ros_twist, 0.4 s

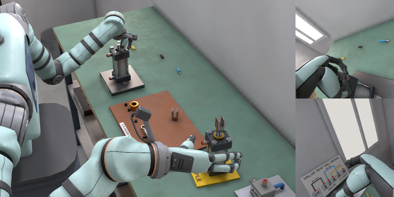R 411 -419 491, 72 57 -39, 63 -77 4, 81, tips 13 -10 103, 18 89 104, 3 90 105. L 411 496 164, 0 0 -100, -42 -91 0, 2, tips 10 -28 90, 20 -48 92, 6 -37 62. Base. Camera 161 -938 1066, 18 76 -62, 97 -25 -3

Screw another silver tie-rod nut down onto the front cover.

right_twist: {linear: {x: 0.000, y: -0.001, z: 0.000}, angular: {x: 0.00, y: 0.00, z: 0.00}}
right_gripper: {position: 0.081}
right_thumb: {thumb_x: 0.000, thumb_y: 0.000, thumb_z: 0.000}
right_index: {index_x: 0.000, index_y: 0.000, index_z: 0.000}
right_middle: {middle_x: 0.000, middle_y: 0.000, middle_z: 0.000}
left_twist: {linear: {x: 0.000, y: 0.000, z: 0.000}, angular: {x: 0.00, y: 0.00, z: 0.00}}
left_gripper: {position: 0.003}
left_thumb: {thumb_x: -0.019, thumb_y: 0.025, thumb_z: 0.008}
left_index: {index_x: 0.015, index_y: -0.024, index_z: 0.008}
left_middle: {middle_x: 0.000, middle_y: 0.000, middle_z: 0.000}
cmd_vel: {linear: {x: 0.000, y: 0.000}, angular: {z: 0.000}}
